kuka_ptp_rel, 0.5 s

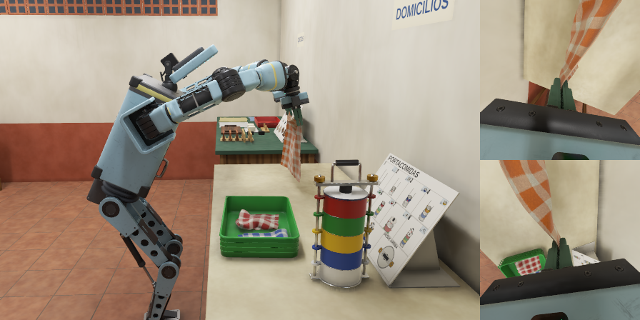R joints 144 13 -112 56 107 -87 -49, 665 -159 325, 24 -12 -96, 97 -3 25, 2. L joints 144 1 -116 44 115 -85 -53, 674 81 334, 26 7 -96, -96 2 -26, 2. Torso joints 413. Base. Camera 264 -1730 580, 9 96 -25, 100 -9 0

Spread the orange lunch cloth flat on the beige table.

R: PTP_REL {A1 -0.52, A2 -0.14, A3 0.01, A4 -0.75, A5 -0.23, A6 0.19, A7 -0.50}
R: GRIP(0.0)
L: PTP_REL {A1 -0.53, A2 -1.64, A3 -0.12, A4 -3.30, A5 -0.30, A6 -1.59, A7 -1.86}
L: GRIP(0.0)
